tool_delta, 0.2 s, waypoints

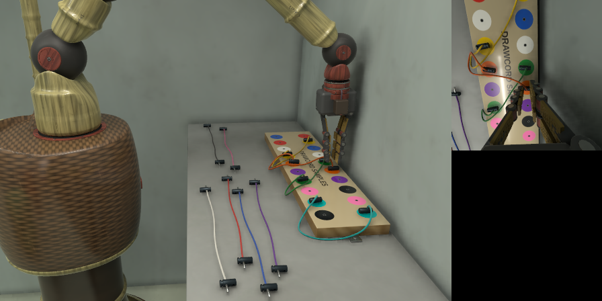R 289 404 972, 4 100 1, 100 -4 9, 14. Base. Camera 475, 0 37 93, 100 0 0

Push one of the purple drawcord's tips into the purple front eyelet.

R472467464500499500526 B500501500
